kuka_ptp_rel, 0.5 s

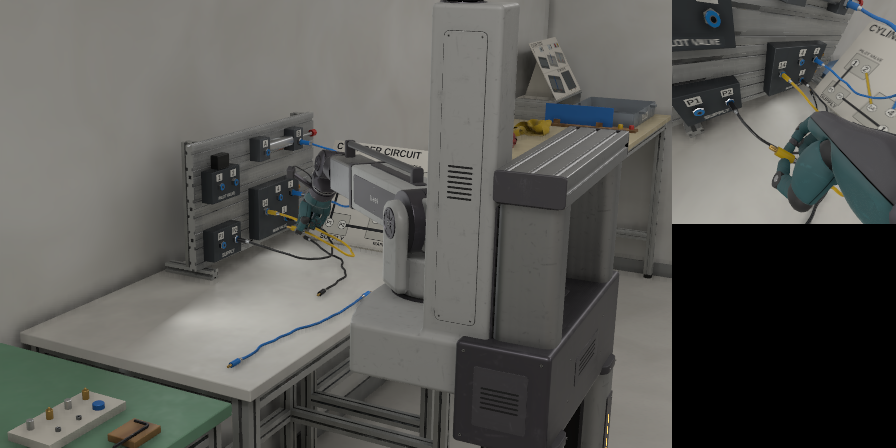R joints 45 87 144 11 -54 21, 605 -470 118, 25 31 -92, 47 -87 -16, 0, tips 17 39 103, 19 58 103, 7 32 70, -8 28 65, -17 31 57. Torso joints 697. Base. Camera -570 1583 809, 44 -86 -27, -89 -46 0

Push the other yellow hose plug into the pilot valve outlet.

PTP_REL {A1 -7.19, A2 7.44, A3 47.8, A4 -19.16, A5 -11.99, A6 21.72}
